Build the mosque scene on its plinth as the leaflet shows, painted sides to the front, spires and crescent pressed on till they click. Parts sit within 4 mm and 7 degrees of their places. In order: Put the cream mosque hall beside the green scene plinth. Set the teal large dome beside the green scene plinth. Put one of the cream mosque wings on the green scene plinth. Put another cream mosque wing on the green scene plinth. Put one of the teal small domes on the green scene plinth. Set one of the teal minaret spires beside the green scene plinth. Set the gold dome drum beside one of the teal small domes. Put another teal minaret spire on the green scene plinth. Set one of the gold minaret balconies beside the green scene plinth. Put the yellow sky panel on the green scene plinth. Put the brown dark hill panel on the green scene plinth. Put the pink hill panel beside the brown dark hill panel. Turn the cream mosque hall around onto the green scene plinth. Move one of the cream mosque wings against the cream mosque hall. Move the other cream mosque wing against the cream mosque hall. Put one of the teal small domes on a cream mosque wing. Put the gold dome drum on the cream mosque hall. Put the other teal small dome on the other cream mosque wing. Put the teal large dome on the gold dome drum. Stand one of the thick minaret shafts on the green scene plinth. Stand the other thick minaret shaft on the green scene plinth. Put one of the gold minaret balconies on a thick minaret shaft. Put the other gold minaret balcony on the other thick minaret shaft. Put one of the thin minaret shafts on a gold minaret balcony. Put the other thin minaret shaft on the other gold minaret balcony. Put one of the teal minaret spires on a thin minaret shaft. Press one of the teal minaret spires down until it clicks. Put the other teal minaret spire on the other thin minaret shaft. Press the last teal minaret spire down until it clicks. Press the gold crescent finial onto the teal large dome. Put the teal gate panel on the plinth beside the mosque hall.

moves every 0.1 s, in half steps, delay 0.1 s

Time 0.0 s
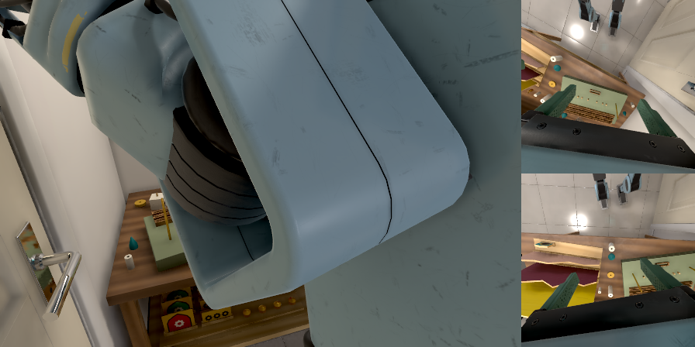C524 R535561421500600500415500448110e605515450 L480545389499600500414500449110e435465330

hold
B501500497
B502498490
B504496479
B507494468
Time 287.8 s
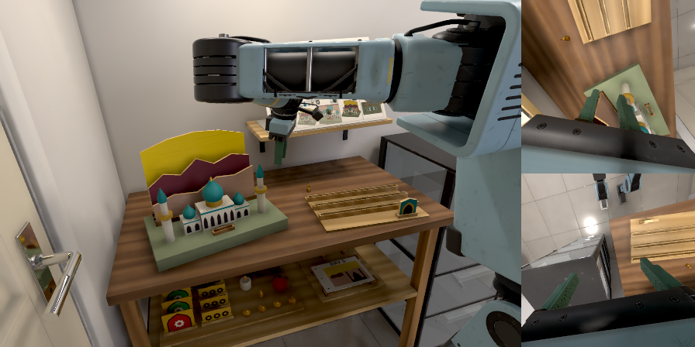C524 R636561467500600500404500472110e712515476 L511585459489598514461509408033e485514382

L530536543504534507500
L529536541504534507500
L530536541504536507500
L530538541504536507500e516508543
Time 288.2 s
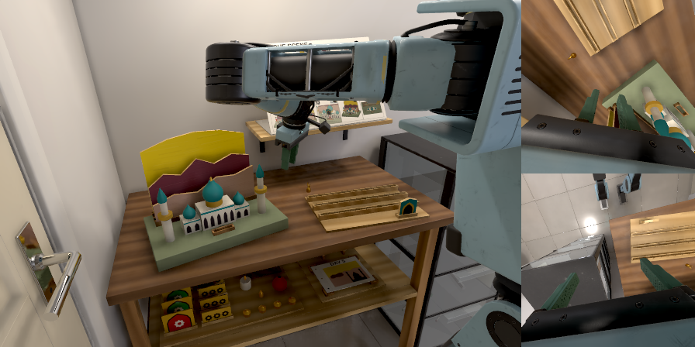C524 R636561467500600500404500472110e712515476 L518593468488597520438508422033e488517392

L531536542505536506500e518508543
L531536542505536506500
L531534542505534509500
L530538541505534509500
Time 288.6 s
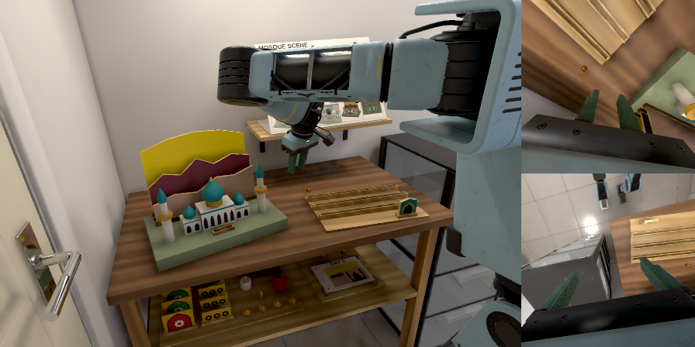C524 R636561467500600500404500472110e712516476 L524600476489596525421507439033e491519399

L531536542505536506497
L530538541504536507500
L530536541504536507500
L529536539504532507500
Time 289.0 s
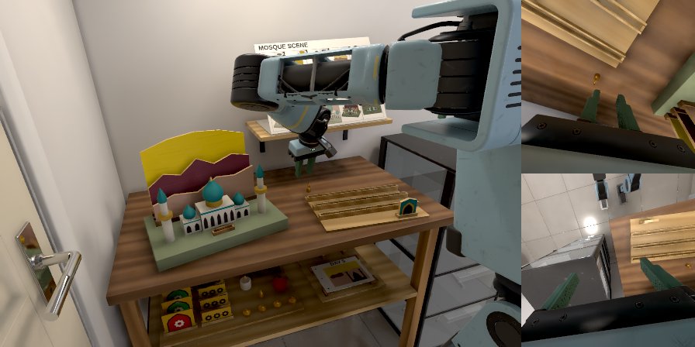C524 R636561467500600500404500472110e712516476 L532609486491595531406503466030e498524410

L528532535504530507500
L519522524502522504500
L508508511
hold
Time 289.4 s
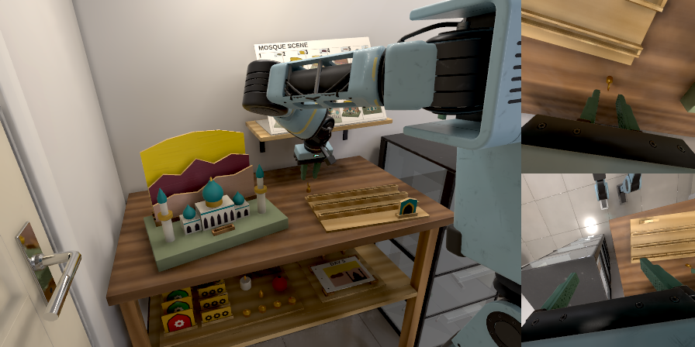C524 R636561467500600500404500472110e712516476 L536614492493594534402500481030e502527415

hold
L499502498
L499516498503496501500
L497530499503492501500
L500534500
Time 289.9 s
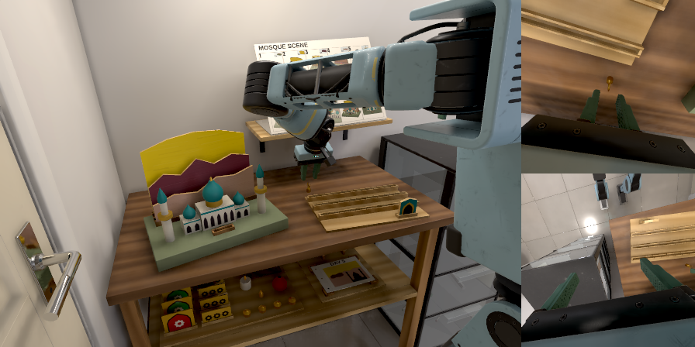C524 R636561467500600500404500472110e712516476 L536615492493594534402500480030e502528415

L500526500500498500500
L500518500
L500508500
L500504500
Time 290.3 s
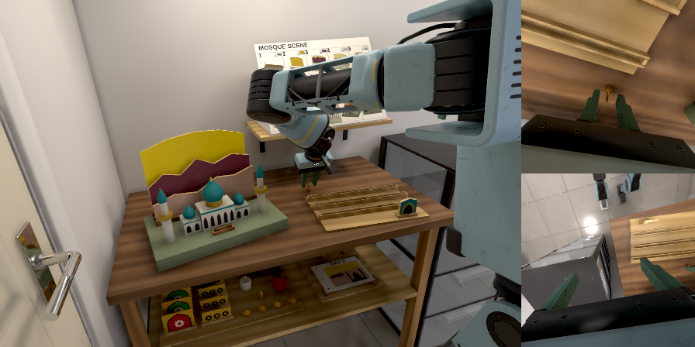C524 R636561467500600500404500472110e712516476 L536621492492594534403500477030e504531416

hold
hold
L500500500500500500470
hold
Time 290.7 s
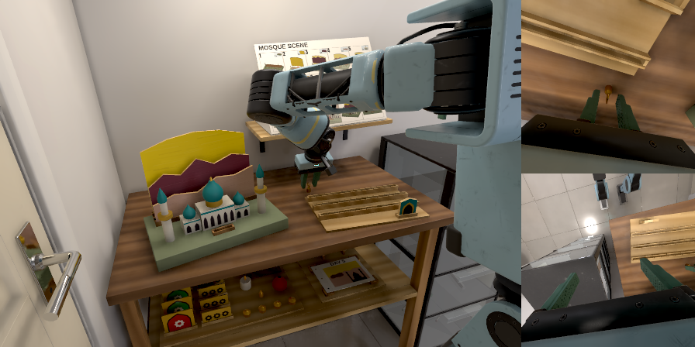C524 R636561467500600500404500472110e712516476 L536622492492594534403500477030e504532416

hold
hold
hold
hold
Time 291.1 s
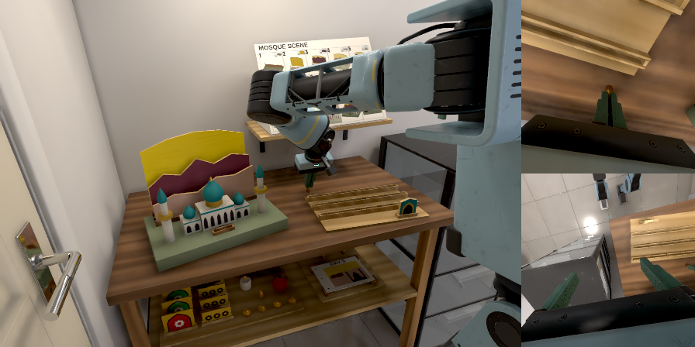C524 R636561467500600500404500472110e712516476 L536622492492594534403500477003e504532416

L487476493500488500500
L475454482500474500500e480470483
L460450471500466500500
L449460464498464501500
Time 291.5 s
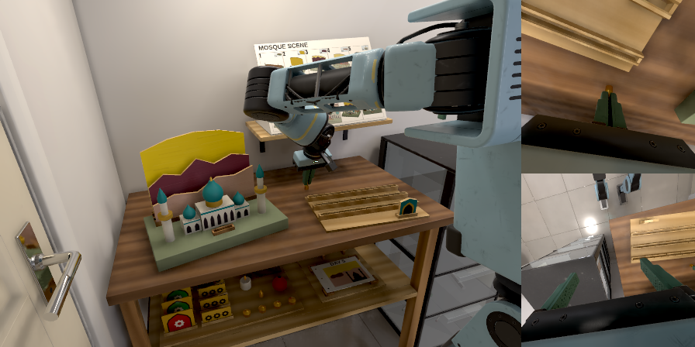C524 R636561467500600500404500472110e712515476 L532615489488593533406500465003e500527412

L445464461498462501500
L445464461500462500500
L444466462500462500500
L443468460500462500500
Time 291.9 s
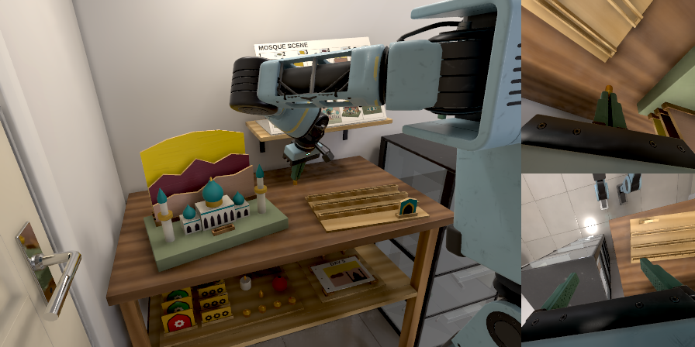C524 R636561467500600500404500472110e712516476 L520607481479594529420500440003e494523403

L445466459500462500500
L445466459498462501500
L445466459498462501500
L445466459500462500500
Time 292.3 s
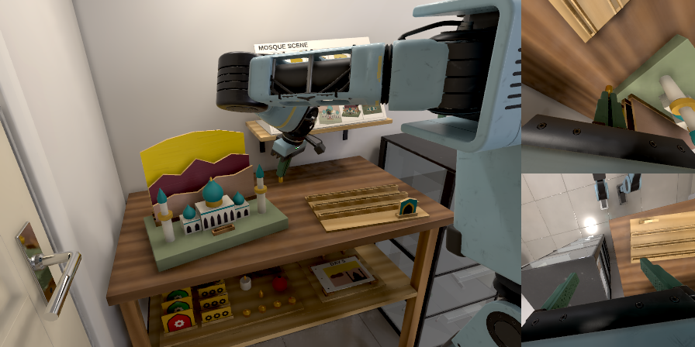C524 R636561467500600500404500472110e712516476 L509601473473594522437500422003e490521397

L445466459500462500500e485480463
L445468459498462501500
L445466459498462501500
L446468458499462498500
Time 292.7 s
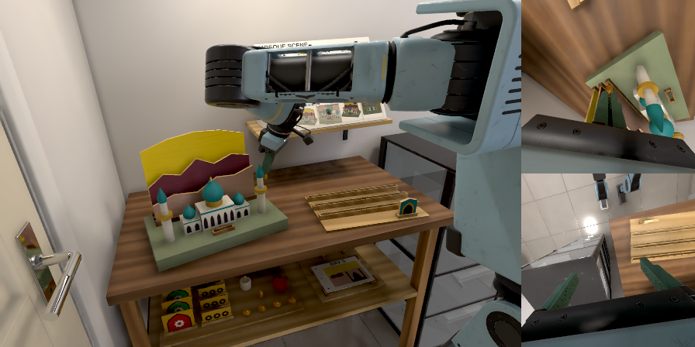C524 R636561467500600500404500472110e712515476 L496593463467594512465500406003e486517386

L446466458500462500500
L446466458498462501500
L445466459498462501500
L446466458500460500500
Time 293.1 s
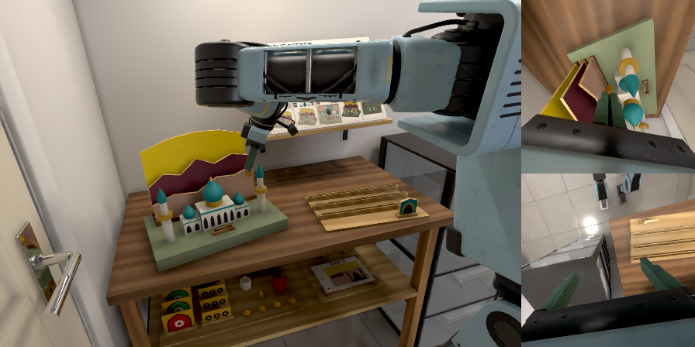C524 R636561467500600500404500472110e712515476 L484585454465594502493500400003e484515378

L446466458500462500500
L447466460498462501500
L446468458498462501500
L449472459498462501500
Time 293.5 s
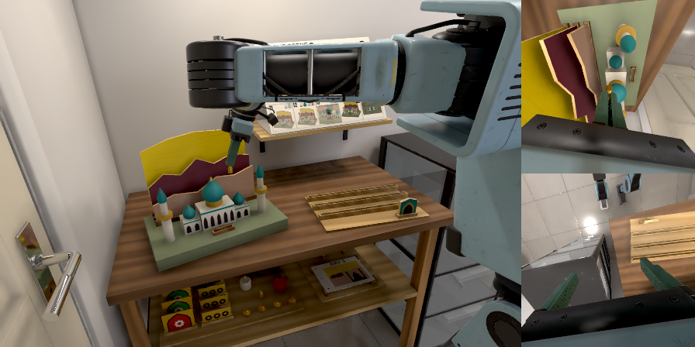C524 R636561467500600500404500472110e712515476 L472578445466594491522499403003e483514372

L455488465500468500500
L465506473500474500500
L483510484
hold
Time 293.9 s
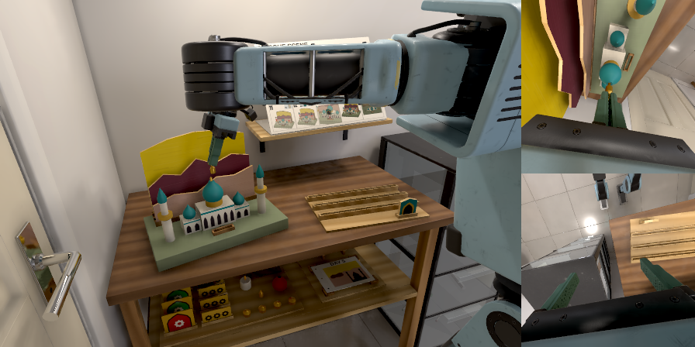C524 R636561467500600500404500472110e712516476 L463576437469594484543499410003e483514369

hold
hold
hold
L498502501500498500500
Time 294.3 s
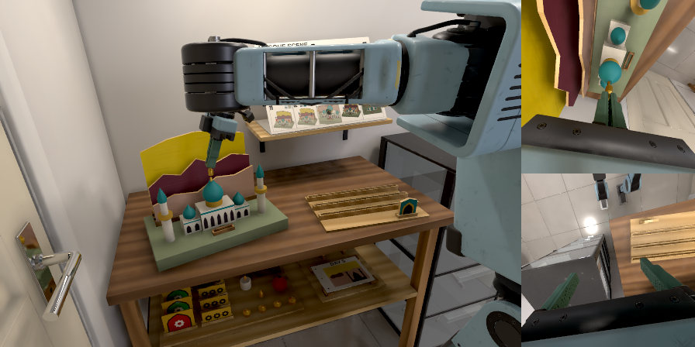C524 R636561467500600500404500472110e712515476 L464577437469594484543499410003e483514369

L498504501503498501500
L498506501
L500506500
L500508500
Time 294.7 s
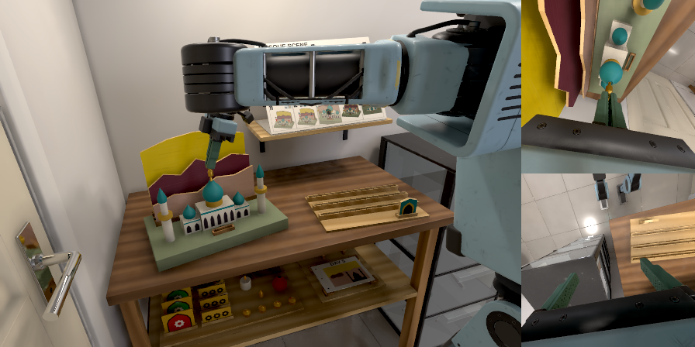C524 R636561467500600500404500472110e712515476 L463577438469594485544500410003e483515369

L500508500
L500508500
L500508500
L500508500
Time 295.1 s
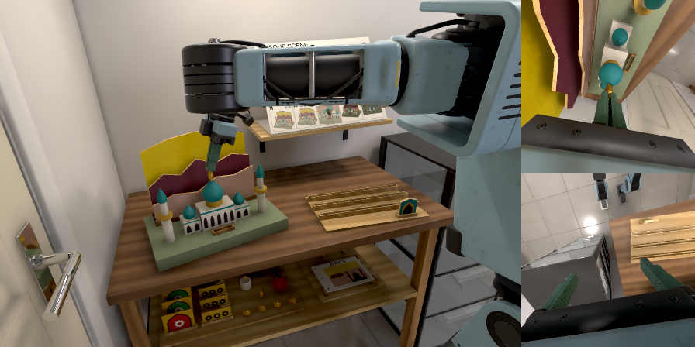C524 R636561467500600500404500472110e712515476 L463579438469594485544500410003e483515369

L500508500
L500506500
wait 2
L500504500
L500508500
L500512500
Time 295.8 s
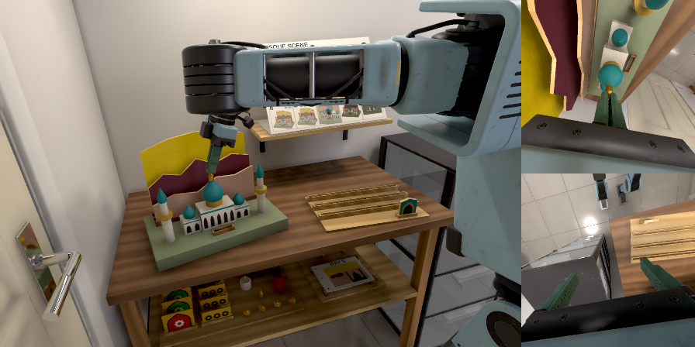C524 R636561467500600500404500472110e712515476 L463581438469594485544500410003e483515369

L500516500
L500520500
L499522498501500497500
hold
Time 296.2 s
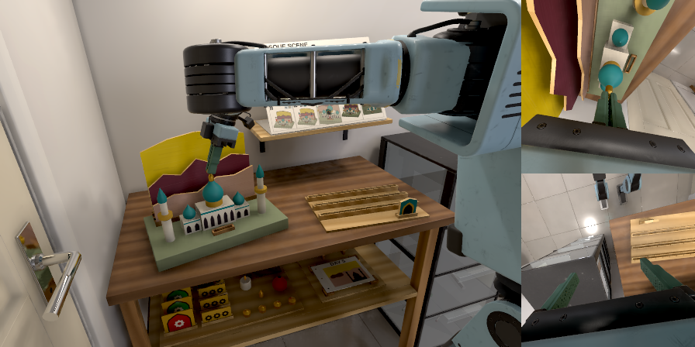C524 R637561467500600500404500472110e712515476 L463581438468594485544501410003e483516369

hold
L500512500e500494500
L500502500
L500498500
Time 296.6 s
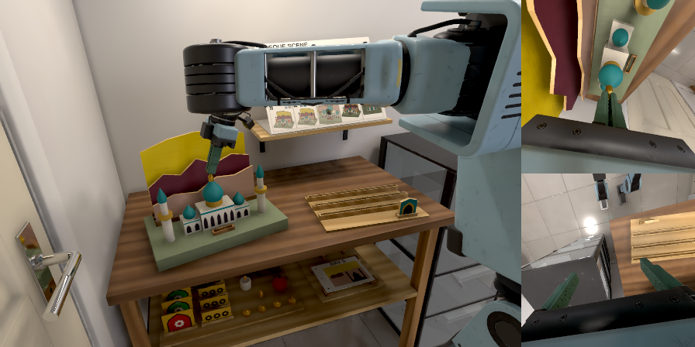C524 R636562467500600500404500472110e712516476 L463581438468594485544501410003e483515369

L500496500
hold
hold
hold
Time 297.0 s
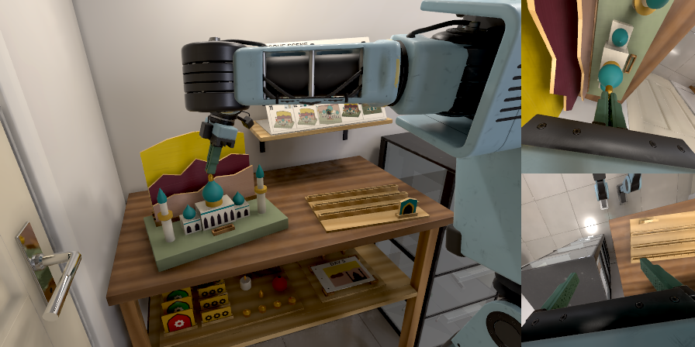C524 R636561467500600500404500472110e712515476 L463580437469594485544501410003e483515369

hold
L503500501
L503502501500500500513
hold
L500502500
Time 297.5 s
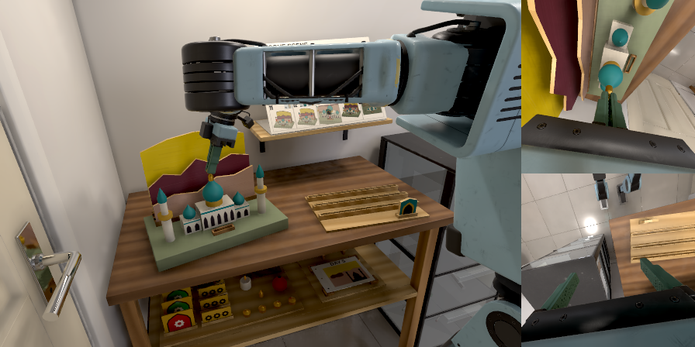C524 R636561467500600500404500472110e712515476 L463581438469594485544501410008e483514369

hold
L499496498
L500472500
L503442501500504500500
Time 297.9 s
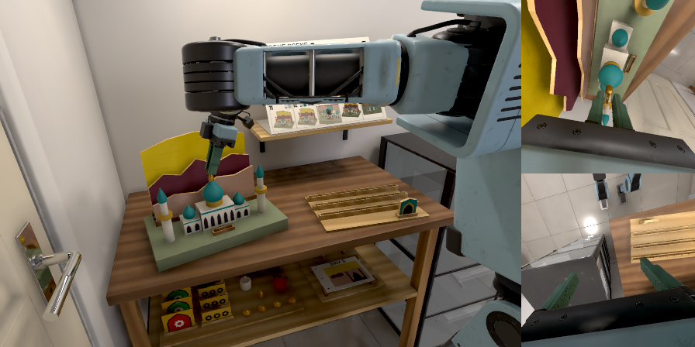C524 R636561467500600500404500472110e712515476 L463580437469594485544500410016e483514369

L510418502499518498500
L522408502499530498500
L548420504499536498500
L575444506499536498500
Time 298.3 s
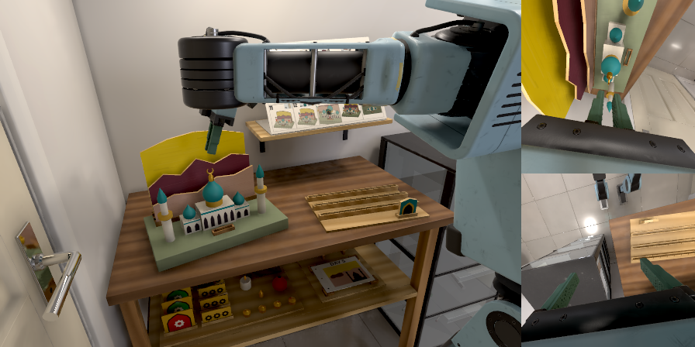C524 R636561467500600500404500472110e712515476 L467562438468594490530500405016e483511365

L591480506499536498500
L600510506499536498500
L602532505499536498500e500496509
L599540504498536496500
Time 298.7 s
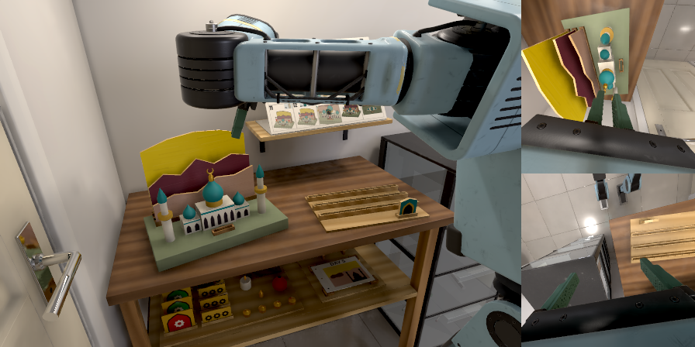C524 R636561467500600500404500472110e712516476 L487559439467594499502500400016e483510366

L598542505498536496500
L600544506499536498500
L600544506499536498500
L599544504498538496500
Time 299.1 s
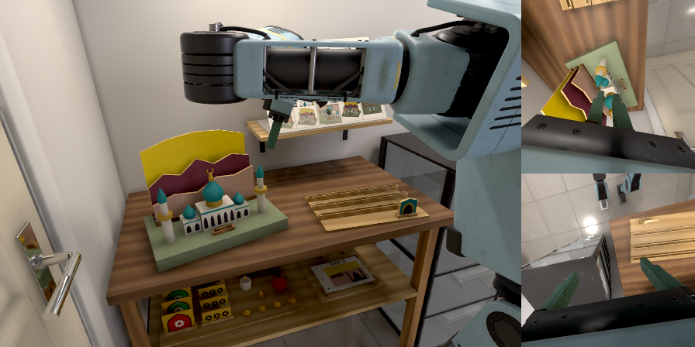C524 R636561467500600500404500472110e712516476 L509568440468595507475499403016e483511373

L598544505498538496500
L600544506498536496500e511504564
L600544506499536498500e519504574
L600542506501536497500e525510577
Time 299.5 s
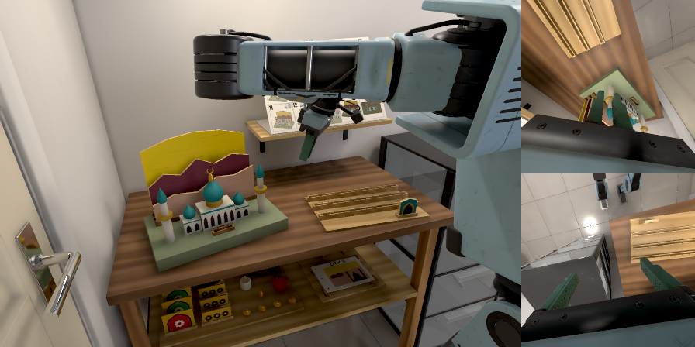C524 R636561467500600500404500472110e712516476 L530578441473595514449498414016e487512387

L599542504500536496500
L599544504499536498500
L599542504499538498500
L599542504499538498540
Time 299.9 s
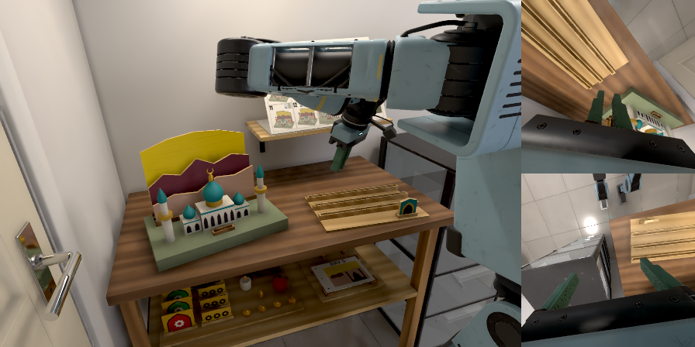C524 R636561467500600500404500472110e712516477 L549586442478596520430499428016e492516401

L599544504499536498540
L601544503498536496540e567530576
L601544503498538496534e570528569
L599542504501538497500
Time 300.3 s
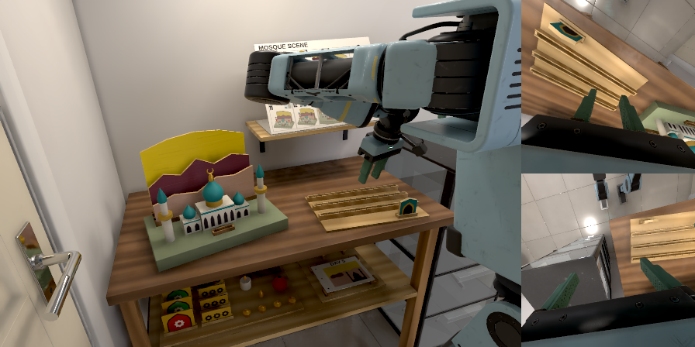C524 R636561467500600500404500472110e712515476 L574597443486596524411499454056e509524423

L595542504501534497500
L590538503499532498500
L573530502499528498500
L553522502499520498500
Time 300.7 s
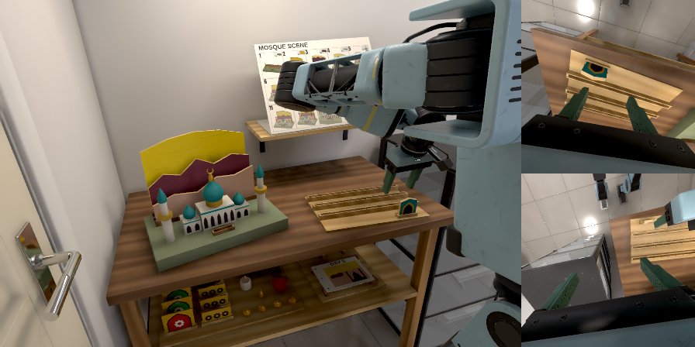C524 R636561467500600500404500472110e712516476 L592605444493596526403500475068e521530431

L527512499499510498500
L509504500
hold
hold
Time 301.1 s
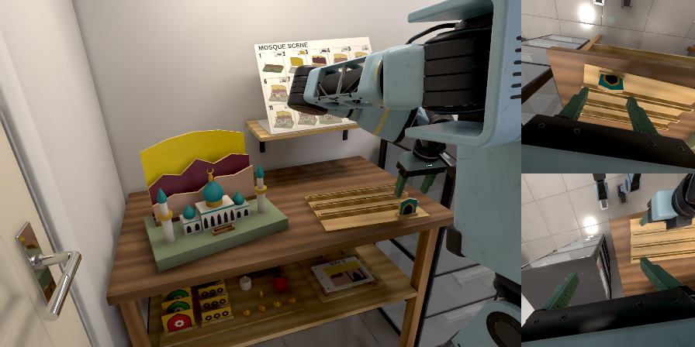C524 R636561467500600500404500472110e712516476 L600608444496596526401500484068e527533434

L496518497503500501500
L494538497503498501500
L496542497
L497532499
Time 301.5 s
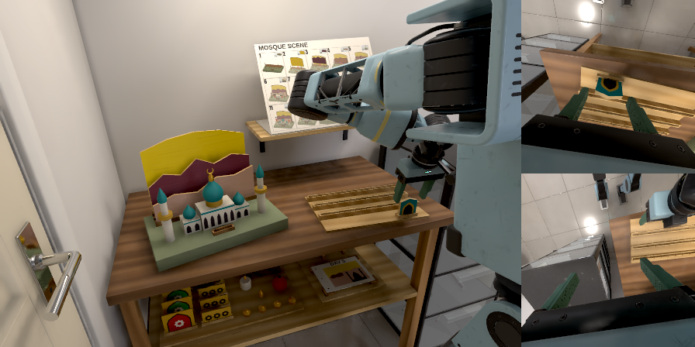C524 R636561467500600500404500472110e712516476 L599614444496596527401500483068e528536433

L500520500
L500510500
L500504500
hold
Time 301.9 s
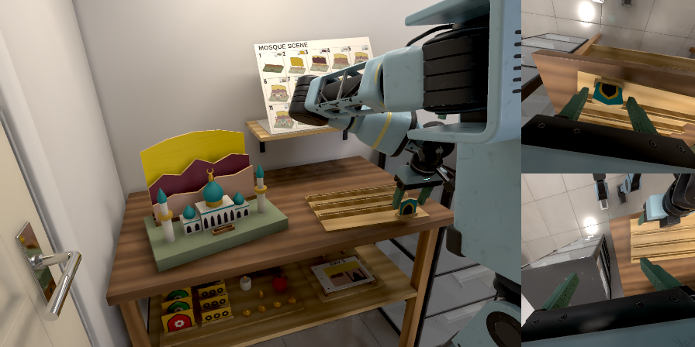C524 R636561467500600500404500472110e712516476 L599617444496596527401500483068e528538433

hold
L500500500502500499460
L500500500502500499460
L500500500500500500460
L500500500498500501460
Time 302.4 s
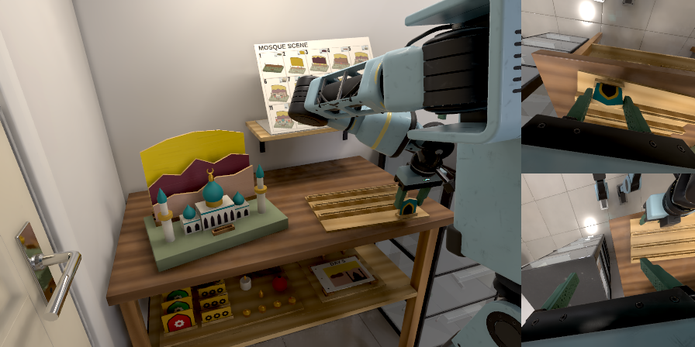C524 R636561467500600500404500472110e712516476 L599617444496596528401501483049e528538433

L500500500500500500490
L500500500500500500490
L500500500500500500490
hold
hold
